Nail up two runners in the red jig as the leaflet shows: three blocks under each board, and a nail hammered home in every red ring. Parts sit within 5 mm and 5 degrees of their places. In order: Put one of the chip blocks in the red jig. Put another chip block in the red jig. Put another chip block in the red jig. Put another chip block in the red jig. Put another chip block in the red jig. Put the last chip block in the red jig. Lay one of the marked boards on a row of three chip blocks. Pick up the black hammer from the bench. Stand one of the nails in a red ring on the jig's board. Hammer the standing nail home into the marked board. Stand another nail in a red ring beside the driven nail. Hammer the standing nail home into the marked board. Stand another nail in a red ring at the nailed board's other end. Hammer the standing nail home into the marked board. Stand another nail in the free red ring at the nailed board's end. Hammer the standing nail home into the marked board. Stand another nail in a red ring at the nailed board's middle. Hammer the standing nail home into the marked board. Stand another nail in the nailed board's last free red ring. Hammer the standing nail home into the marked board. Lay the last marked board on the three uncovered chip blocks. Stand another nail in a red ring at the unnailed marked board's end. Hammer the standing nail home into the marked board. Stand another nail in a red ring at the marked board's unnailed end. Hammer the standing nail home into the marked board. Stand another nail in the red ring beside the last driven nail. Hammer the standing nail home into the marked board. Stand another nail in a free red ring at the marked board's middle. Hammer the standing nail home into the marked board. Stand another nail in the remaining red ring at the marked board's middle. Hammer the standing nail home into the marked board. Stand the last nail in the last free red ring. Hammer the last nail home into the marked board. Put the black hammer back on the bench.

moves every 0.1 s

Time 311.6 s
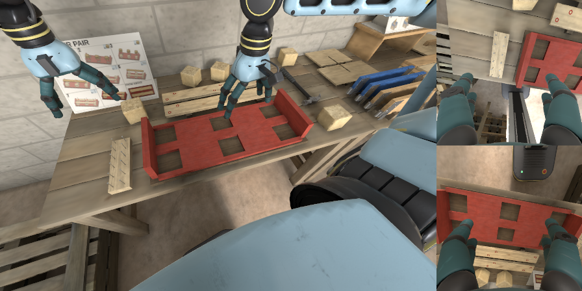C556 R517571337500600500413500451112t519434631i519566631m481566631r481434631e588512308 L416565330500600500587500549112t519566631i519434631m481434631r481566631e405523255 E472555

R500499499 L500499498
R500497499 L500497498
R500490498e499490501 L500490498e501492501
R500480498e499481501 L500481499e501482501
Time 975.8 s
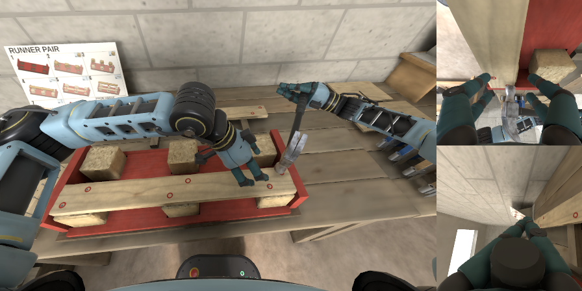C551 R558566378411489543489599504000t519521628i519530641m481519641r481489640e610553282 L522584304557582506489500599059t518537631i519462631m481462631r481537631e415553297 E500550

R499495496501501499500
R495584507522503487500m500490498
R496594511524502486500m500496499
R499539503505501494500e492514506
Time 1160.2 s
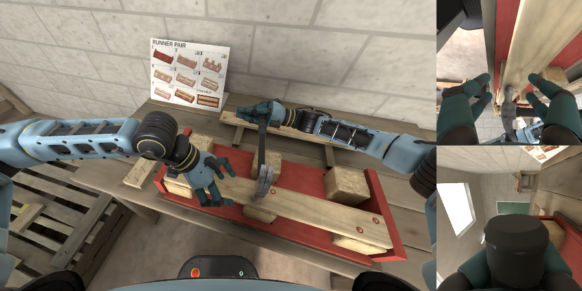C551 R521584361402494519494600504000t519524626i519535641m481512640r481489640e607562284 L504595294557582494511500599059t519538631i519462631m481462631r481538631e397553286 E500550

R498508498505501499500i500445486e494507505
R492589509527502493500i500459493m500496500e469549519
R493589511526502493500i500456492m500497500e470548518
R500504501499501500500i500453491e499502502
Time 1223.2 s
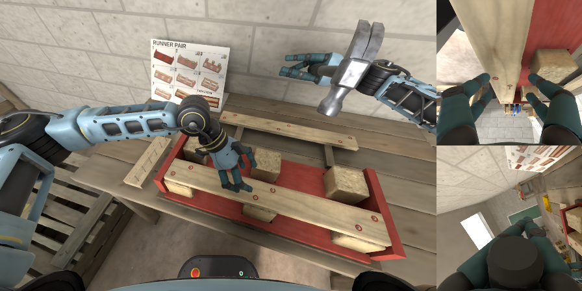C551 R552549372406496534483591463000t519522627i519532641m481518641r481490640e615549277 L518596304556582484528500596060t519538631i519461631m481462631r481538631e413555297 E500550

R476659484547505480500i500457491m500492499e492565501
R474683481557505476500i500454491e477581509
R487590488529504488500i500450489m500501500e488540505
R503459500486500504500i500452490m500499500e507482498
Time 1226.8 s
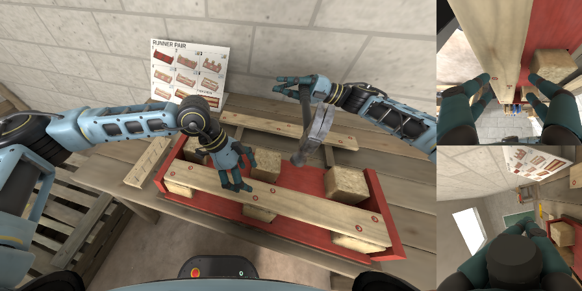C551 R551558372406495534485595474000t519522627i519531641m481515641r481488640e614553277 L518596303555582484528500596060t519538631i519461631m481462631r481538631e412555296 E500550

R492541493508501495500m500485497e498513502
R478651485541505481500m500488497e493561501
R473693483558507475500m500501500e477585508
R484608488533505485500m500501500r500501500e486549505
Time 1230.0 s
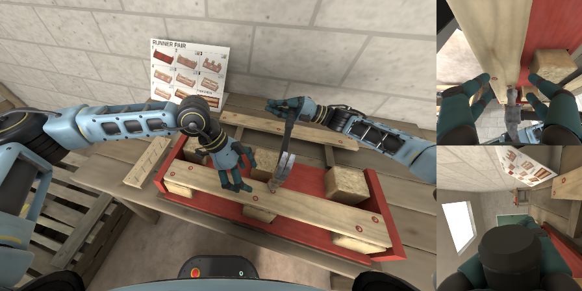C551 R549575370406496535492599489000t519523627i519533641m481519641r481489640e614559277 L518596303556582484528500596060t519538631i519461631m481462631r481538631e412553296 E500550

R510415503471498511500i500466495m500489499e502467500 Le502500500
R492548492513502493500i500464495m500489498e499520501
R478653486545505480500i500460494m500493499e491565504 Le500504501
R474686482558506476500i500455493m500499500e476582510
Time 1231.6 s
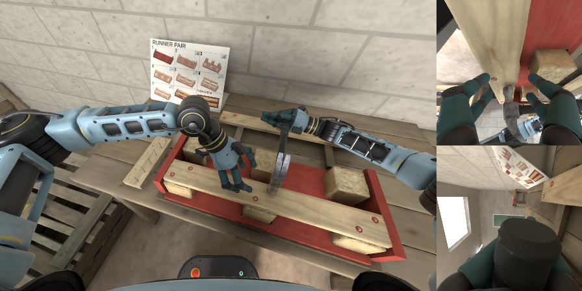C551 R547589368407497536497600501000t519525626i519536641m481511640r481488640e613565277 L518596303555582484528500596060t519538631i519461631m481462631r481538631e412554296 E500550

R508475504484500501500i500444486e502485502
R503508503i500443485m500496500r500499500e496499507
Ri500441483m500497500r500500499e497501504
Ri500441482
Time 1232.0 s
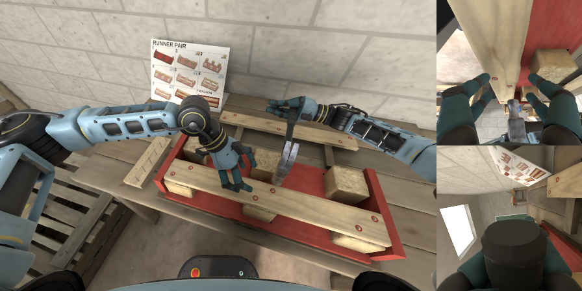C551 R549585370407500536496599490000t519524627i519534641m481520641r481489640e613562278 L518596304555582484528500596060t519538631i519461631m481462631r481538631e413554296 E500550

Ri500440482
Ri500440481m500490499
R498492496m500488498r500501500
R496477492496500503500m500487498
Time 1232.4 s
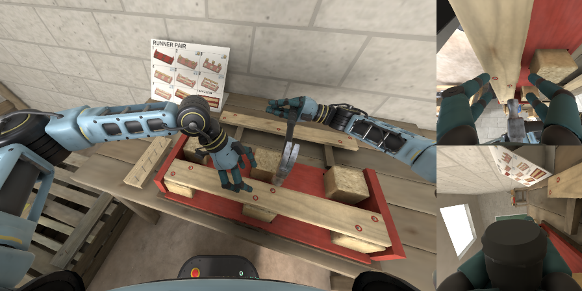C551 R549584370407500536497600491000t519523627i519533641m481520641r481490639e614561278 L518596304555582484528500596060t519538631i519461631m481462631r481538631e413554297 E500550

R497445489490499507500m500486498
R505390496470498515500m500486497r500500501e509460493 Le500501500
R512370503459497518500m500484497r500499501e502450501
R503455499483498506500m500483496e500482502 Le501503500
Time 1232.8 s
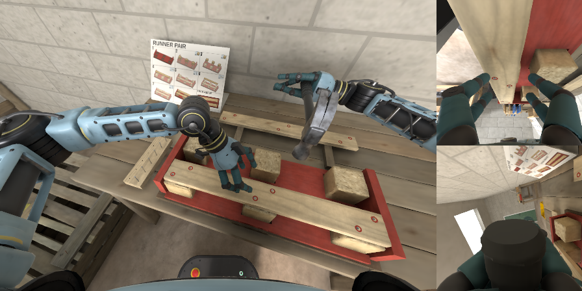C551 R550561369407496535487596477000t519523627i519532641m481516641r481490640e617551274 L518596303555582484528500596060t519538631i519461631m481462631r481538631e412555296 E500550

R488576491519502490500m500484496e497528502
R476666486548505478500m500489497e488567508
R475680484555506476500m500501500r500502499e476578512
R488578490524503489500m500503501e489535506
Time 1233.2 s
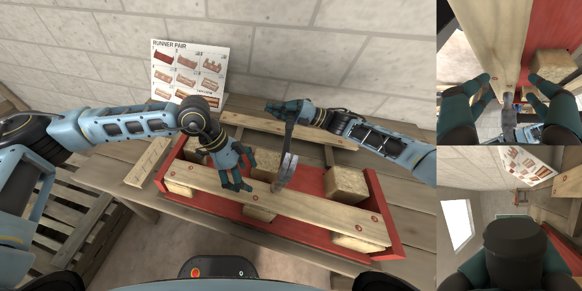C551 R545592366407496536499600509000t519523627i519532641m481504638r481489640e613566276 L518596304555582484528500596060t519538631i519461631m481462631r481538631e412555296 E500550

R505447500481499506500i500445484m500506502r500498500e509476496
R520346509453496518500i500442482r500503500e519433493 Le499498500
R525312511442495523500i500441481r500502500e510424497
R513392504464497514500i500466495m500493499e504458499
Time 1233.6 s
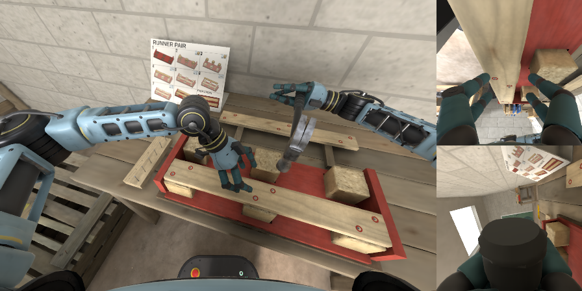C551 R550561369406496535486596475000t519523627i519532641m481519641r481488640e617553275 L518596304555582484528500596060t519538631i519461631m481462631r481538631e412554297 E500550

R495524494505501496500i500468496m500490498e499510501
R480639487540504482500i500465495m500491498e493554505
R474688484558506476500i500459494m500496499r500499500e479580510
R482627486540505483500i500456493m500501500r500501500e483557507
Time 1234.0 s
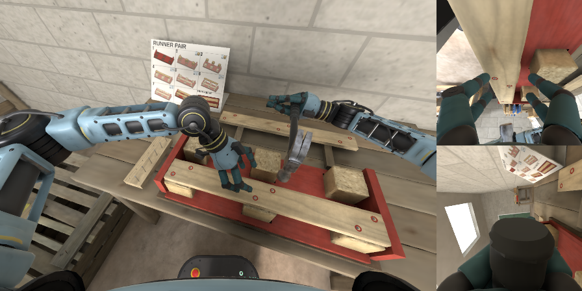C551 R546587367407497535497600502000t519525626i519536641m481513640r481489640e614564276 L518596304555582484528500596060t519538631i519461631m481462631r481538631e413554297 E500550

R498497496498501500500i500459494e502499498
R515378506462497514500i500456493e518445492
R524317511445495522500i500453492r500502500e515425494 Le500501500
R520349507453496519500i500455493m500492499r500501500e506442498
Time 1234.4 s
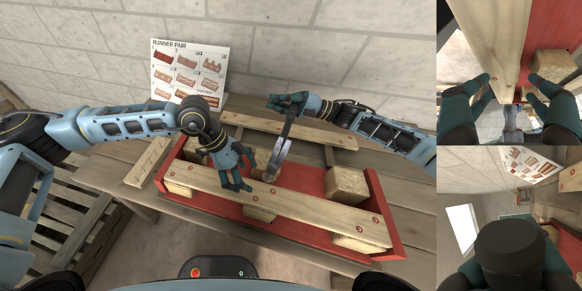C551 R548568368406496535489598482000t519525626i519535641m481521641r481489640e617556274 L518596303555582484528500596060t519538631i519461631m481462631r481538631e412554296 E500550

R503470498488499503500i500461495m500488499e501487499
R485596490527503487500i500459494m500490499e496537503
R475673485553505478500i500455493e485572509
R477664484552505479500i500452491m500499500e477573510
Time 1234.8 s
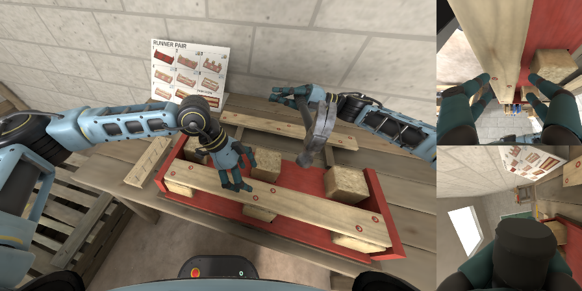C551 R547579367406497535494600493000t519525626i519536641m481510640r481489640e616560275 L518596304555582484528500596060t519538631i519461631m481462631r481538631e413555297 E500550

R492551491516503493500i500450490m500497499e494521503
R508423502474499509500i500447488m500498499r500503499e513465493
R521334511450497519500i500445488r500507499e519431491 Le500501500
R524318513444496522500i500442485m500501500r500502499e508430498 Le500501500
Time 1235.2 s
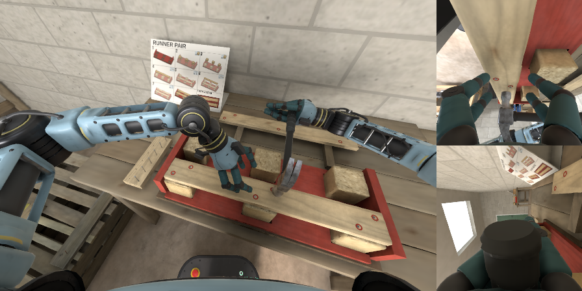C551 R548575366406496535492599489000t519523627i519533641m481517640r481490640e616559275 L518596304555582484528500596060t519538631i519461631m481462631r481538631e413555297 E500550

R509417505472498510500i500442483m500491499e504467500
R492549493513502493500m500490499e499518500
R479652485546504481500i500441482m500493499e491560505
R475686482558506476500i500440481m500499500e477581511
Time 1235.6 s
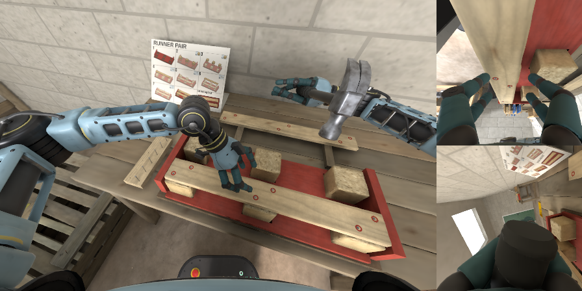C551 R548573367406497535491598485000t519523627i519533641m481509640r481490639e616558275 L518596304555582484528500596060t519538631i519461631m481462631r481538631e413555297 E500550

R484602488533504486500e486545506
R501471498490500503500i500445485m500500499e506486496
R517360508457497516500i500442482m500501500r500502500e520438490
R525311512442495523500i500441482m500499500r500503500e513425495 Le500501500
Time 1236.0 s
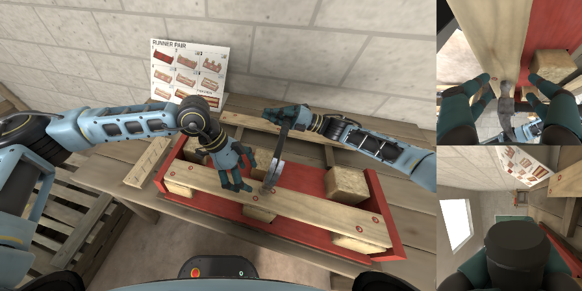C551 R546582366407497536495600496000t519522628i519532641m481519641r481489639e616561274 L518596303556582484528500596060t519538631i519461631m481462631r481538631e413555296 E500550

R517369506458496517500i500457491m500494499r500501500e505452498
R499497496496500500500i500464494m500492499e500498501
R483619488534503485500i500461493m500492499e494545504 Le501497501
R475681484556505477500i500456492m500493499e482575510
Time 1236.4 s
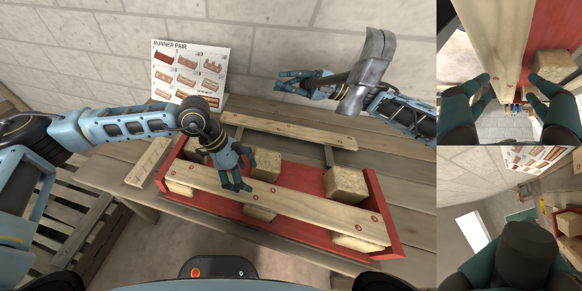C551 R549566367406497535489597478000t519525626i519536641m481513640r481489640e617555275 L518596304556582484528500596060t519538631i519461631m481462631r481538631e413555297 E500550

R479647484547505480500i500454492m500497499r500501500e480564509
R494525494508503496500i500450490m500501500e498510500
R511400505468498511500i500448489m500499500e515455493
R523325511447496521500i500445487r500503500e517428492 Le501501501
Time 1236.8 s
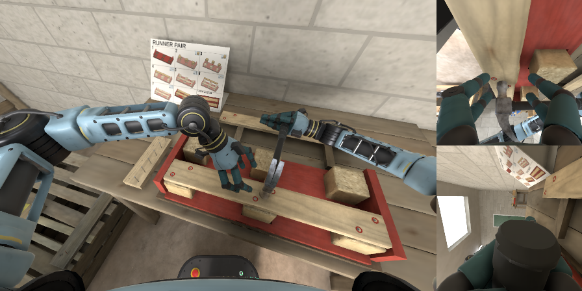C551 R545588365407497536497600501000t519524626i519535641m481515641r481489640e615564274 L518596303555582484528500596060t519538631i519461631m481462631r481538631e412554296 E500550

R522333509447495521500i500443485m500495499e507435498
R506443500479498507500i500464495e502478499 Le502500500
R488572491520502490500i500461494m500489498e497528502
R477664486549505479500i500458493m500492498r500499500e488566508
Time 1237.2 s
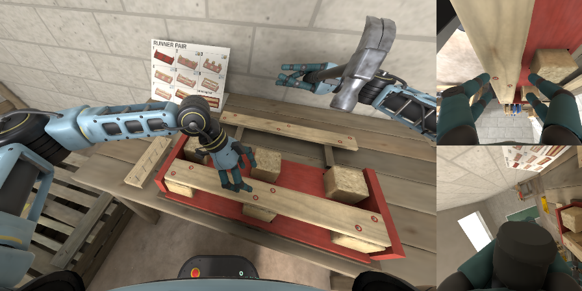C551 R549561367406497534487595472000t519524626i519535641m481511640r481489640e618553274 L518596304556582484528500596060t519538631i519461631m481462631r481538631e413554297 E500550

R475678483556506477500i500454491m500498499r500501500e476578512
R488577490525504489500i500451490m500501500r500499500e490534505
R504452500484500505500i500452491e509478495
R514414506471498508500i500450490r500505499e515458494
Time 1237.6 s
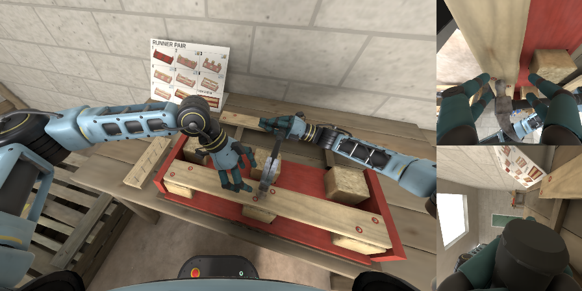C551 R544594364407497537499600506000t519525626i519536641m481510639r481485641e614566274 L518596303555582484528500596060t519538631i519461631m481462631r481538631e412554296 E500550

R513454507479499504500i500446488m500498500r500503499e504477503
R506499505i500446487e497495506
Ri500442485r500502499e496502506
Ri500440483m500496500r500501500
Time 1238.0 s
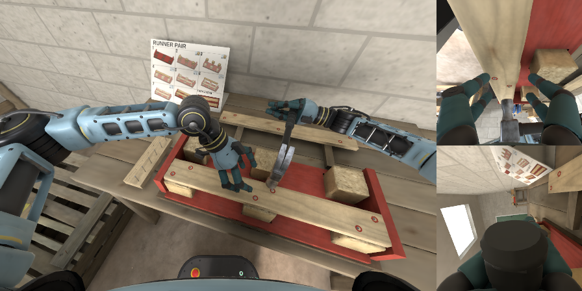C551 R548584367407500536496599490000t519524626i519534641m481517641r481489640e615561275 L518596304555582484528500596060t519538631i519461631m481462631r481538631e413554296 E500550

R498497498496500500500i500441483
Ri500440482m500492499
Ri500440481m500490499
Rm500488498
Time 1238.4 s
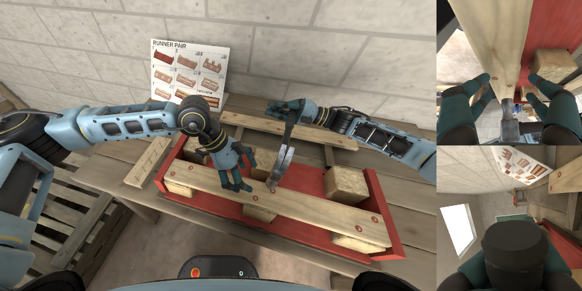C551 R548584367407500536496600491000t519523627i519533641m481521641r481489640e615561275 L518596304555582484528500596060t519538631i519461631m481462631r481538631e413554297 E500550

R499486500496500502500m500487498
R499467500495500504500m500486498
R506415505479498511500m500486497e504470499
R515365509458496518500m500484497e500449503
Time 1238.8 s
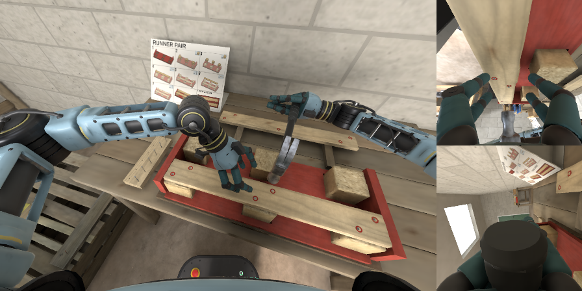C551 R548578367407498536494599491000t519523627i519532641m481518641r481489640e616558274 L518596304555582484528500596060t519538631i519461631m481462631r481538631e412554296 E500550

R510414505470497512500m500483497e500467503
R494529494504501496500m500481496e498511503
R479641487539504482500e492555505
R474689485557506476500m500501500r500499500e477581513
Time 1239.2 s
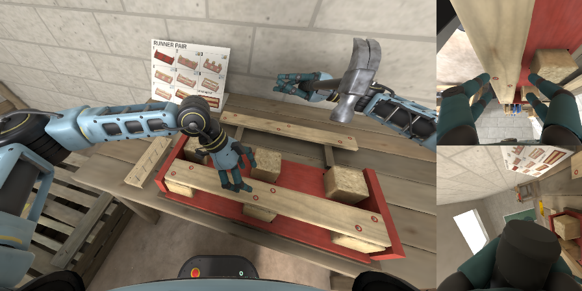C551 R549569368406497534490598482000t519523627i519532641m481501638r481488640e616556276 L518596304556582484528500596060t519538631i519461631m481462631r481538631e413554297 E500550

R482628487540505483500e482557508
R498497497497502500500i500450487m500501500r500502500e502499500
R514380505462497513500i500447485m500505501e519446491
R523318510445496522500i500445484e516426493 Le500501500
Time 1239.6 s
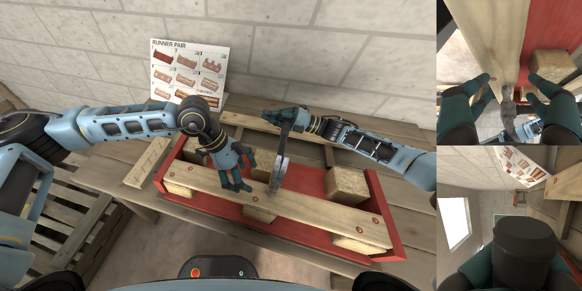C551 R545592366407497536498600504000t519523627i519533641m481507639r481486640e614562275 L518596303555582484528500596060t519538631i519461631m481462631r481538631e412554296 E500550

R520350507453497519500i500451488e506442498
R503471499488500504500i500467496m500491499r500499500e500490500
R486598491528503487500i500465495m500493499r500500499e496537502
R475674486553505477500i500460494m500495499e485571508
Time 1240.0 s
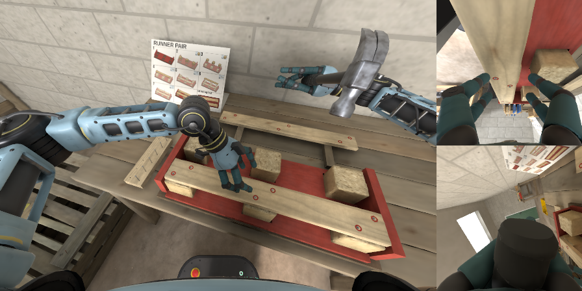C551 R551557369406497534485594469000t519525626i519536641m481512640r481489640e617554276 L518596304556582484528500596060t519538631i519461631m481462631r481538631e413555297 E500550

R476665484552505478500i500457493m500499500e476572511
R491551492516503493500i500454492m500499500e493524503
R508424502475499509500i500451490r500501500e513465493
R521335510450496519500i500448489r500503500e520428492
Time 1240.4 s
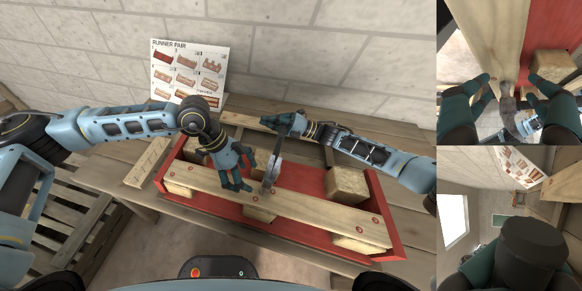C551 R545591366407497537498600504000t519525626i519536641m481512640r481489639e614565275 L518596303555582484528500596060t519538631i519461631m481462631r481538631e412554296 E500550

R524320510444495522500i500445487m500501500e509428497
R510417502471497511500i500468496m500493499e504467499
R492549493512501494500i500464495m500492499e498518501
R478653487545504481500i500462495m500493499e490561506
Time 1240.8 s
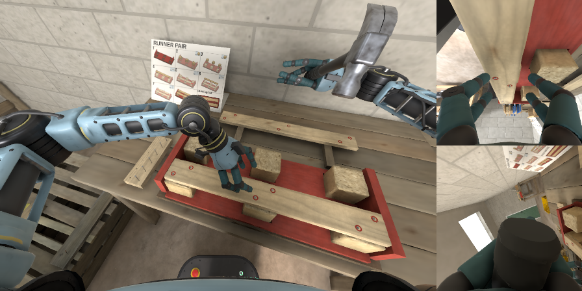C551 R550558369406497534486594470000t519526625i519537641m481515641r481489639e617552275 L518596304556582484528500596060t519538631i519461631m481462631r481538631e413555297 E500550

R474686484558506476500i500456493r500501500e475582513
R485602488533505486500i500454493m500499500e486546506
R501471498490501503500i500452492m500499500e506487497
R516362506458497515500i500447489m500498500r500502500e521438490
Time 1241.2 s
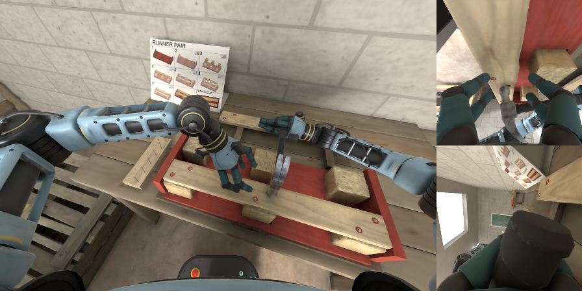C551 R545596365407497536500600507000t519526625i519537641m481513640r481487640e613567276 L518596303555582484528500596060t519538631i519461631m481462631r481538631e412554296 E500550

R525311511444496523500i500444488m500499500r500503500e513424493
R517369506459497517500i500459494
R499497497496500500500i500465496m500489498
R482618489534503484500i500462495m500491498r500501500
